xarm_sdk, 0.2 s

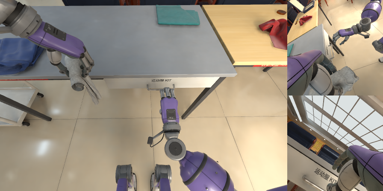R 433 -86 737, 82 2 -57, 57 1 82, 37, tips 15 21 124, 21 72 125, 4 73 125, -12 72 121. L 418 207 919, -5 20 -98, -25 95 21, 26, tips 15 -25 124, 21 -66 125, 4 -67 125, -12 -62 122. Base. Head 0 60. Camera 179 0 1192, 50 0 -87, 0 -100 0
right.set_servo_cartesian([433.3, -86.0, 736.6, 124.9, -0.1, 91.1])
right.set_gripper_position(325)
right.move_thumb(15.1, 20.9, 124.1)
right.move_index(20.8, 72.4, 124.9)
right.move_middle(3.8, 72.8, 125.0)
right.move_ring(-12.5, 72.5, 121.2)
left.set_servo_cartesian([417.6, 207.4, 918.7, 168.0, 0.0, -165.4])
left.set_gripper_position(233)
left.move_thumb(15.4, -25.0, 123.9)
left.move_index(20.6, -65.6, 124.7)
left.move_middle(4.2, -66.9, 124.8)
left.move_ring(-12.3, -61.6, 121.9)
base.move(0.0, 0.0, 0.0)
head.move(-0.1, 60.1)

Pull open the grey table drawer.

right.set_servo_cartesian([439.3, -87.0, 732.6, 124.8, 0.0, 91.1])
right.set_gripper_position(259)
right.move_thumb(15.1, 24.9, 124.1)
right.move_index(20.8, 69.3, 124.9)
right.move_middle(3.8, 68.8, 125.0)
right.move_ring(-12.5, 68.5, 121.2)
left.set_servo_cartesian([417.5, 207.3, 919.0, 168.0, 0.0, -165.4])
left.set_gripper_position(227)
left.move_thumb(15.4, -25.3, 123.8)
left.move_index(20.6, -65.4, 123.9)
left.move_middle(4.2, -67.2, 124.7)
left.move_ring(-12.3, -61.3, 121.8)
base.move(0.2, -0.1, 0.0)
head.move(-0.1, 60.0)
